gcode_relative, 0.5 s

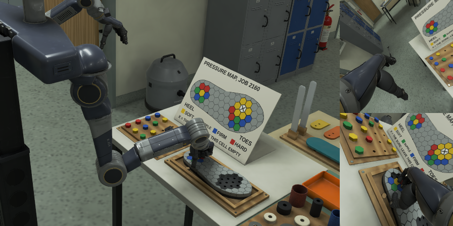R 476 -281 881, 1 0 -100, 84 55 1, 20, tips 16 22 105, 17 71 106, 6 43 74, -10 40 66, -21 40 59. L 472 252 1170, 0 0 -100, -100 0 0, 96, tips 15 12 123, 21 -106 124, 4 -106 125, -13 -107 122, -28 -104 102. Base. Camera -508 -1211 1846, 58 65 -49, 76 -64 6

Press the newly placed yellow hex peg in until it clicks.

T1 G91 G1 X-3.1 Y14.1 Z28.0 A0.0 B0.2 C0.5 S21.9
T1 M100 (thumb) 0.0 0.2 -0.2
T1 M100 (index) 0.4 0.7 -0.2
T2 G91 G1 X0.9 Y-1.4 Z-0.1
